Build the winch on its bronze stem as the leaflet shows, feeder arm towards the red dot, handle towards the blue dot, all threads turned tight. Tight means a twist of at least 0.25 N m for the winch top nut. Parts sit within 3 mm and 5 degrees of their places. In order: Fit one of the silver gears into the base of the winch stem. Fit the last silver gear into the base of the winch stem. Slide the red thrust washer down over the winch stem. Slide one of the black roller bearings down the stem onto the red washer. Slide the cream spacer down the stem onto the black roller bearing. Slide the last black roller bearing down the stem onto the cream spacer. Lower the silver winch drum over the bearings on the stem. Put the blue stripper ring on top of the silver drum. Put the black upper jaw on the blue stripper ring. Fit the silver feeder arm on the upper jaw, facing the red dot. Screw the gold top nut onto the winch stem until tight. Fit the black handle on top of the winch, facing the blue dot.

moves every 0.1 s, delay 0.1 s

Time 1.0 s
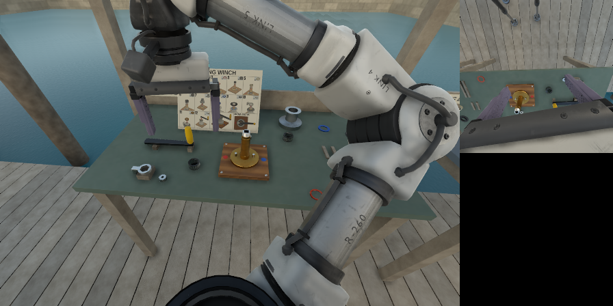C543 R477553323500600500400500490110e555535301

hold
B503497499
B510491495
B521481490
B530472485
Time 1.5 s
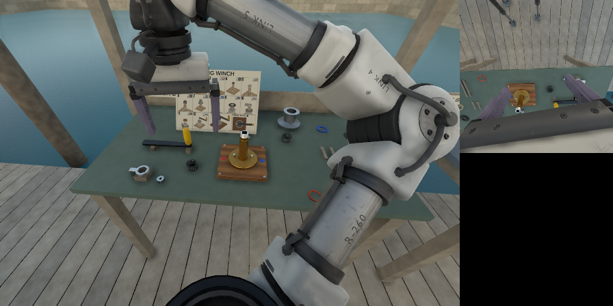C543 R478553323500600501400500490110e554535300

B537465482
B541462481
B541461481
B538464482
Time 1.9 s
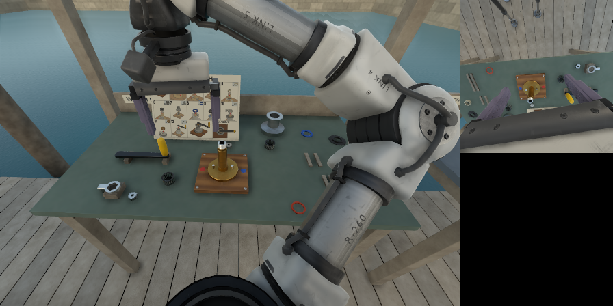C543 R478553323500600500400500490110e552535299

B532470484
B523479489
B513488494
hold
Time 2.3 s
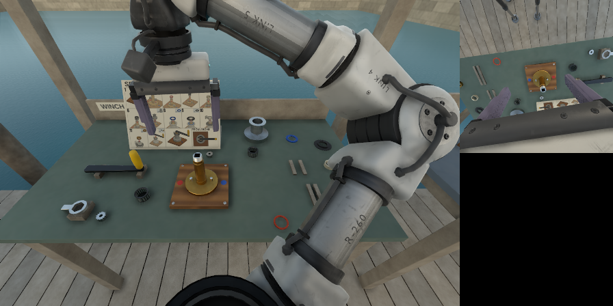C543 R477553323500600500400500490110e554535299

hold
hold
hold
hold
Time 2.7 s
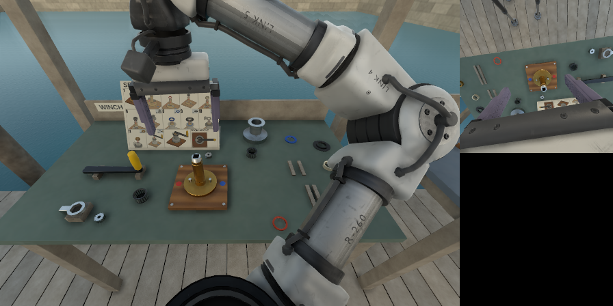C543 R478553323500600500400500490110e555535301

R496502501500502500460
R489506503499505500460
R474516506498515500460
R459526509496524500500e476493517
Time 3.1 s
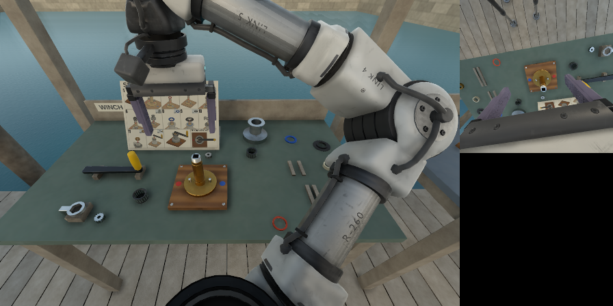C543 R475555324500600499400500495110e554535301

R448535510495530501460e468504530
R443540509495532502460e465514537
R443544507496532502471e464521538
R443545504496532502500e462523535
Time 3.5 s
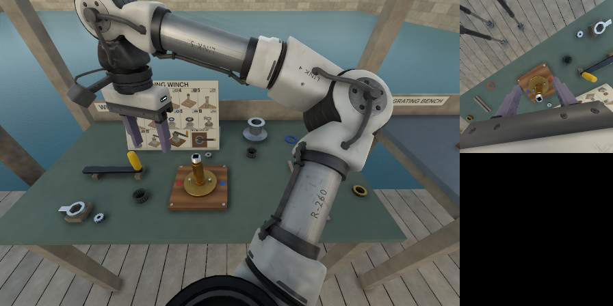C543 R454569327498600493407500537056e542535311

R443547502496531503500e464528532
R443548500497531504500e466523526
R445550498497531504500e467528524
R446550495498531504500e467527521
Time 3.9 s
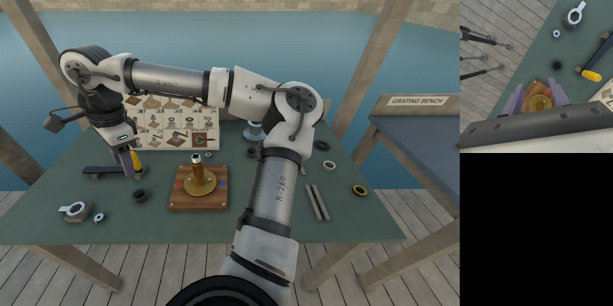C543 R431589328491599490431501572048e527545324

R448553494498531505500e468524517
R450554492498531505500
R453555492499530505500
R455555492499529505500
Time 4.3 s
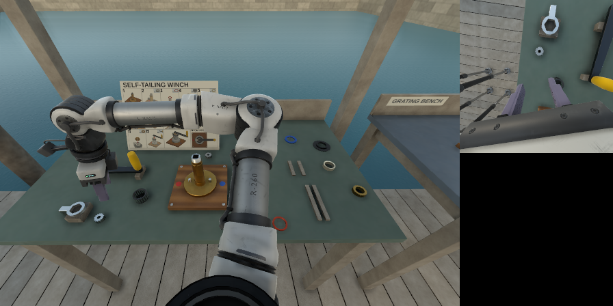C543 R411610325482598493468501595048e513553331

R462550494500525505500
R470543496500521504500
R480530498500514503500
R488519499500509502500
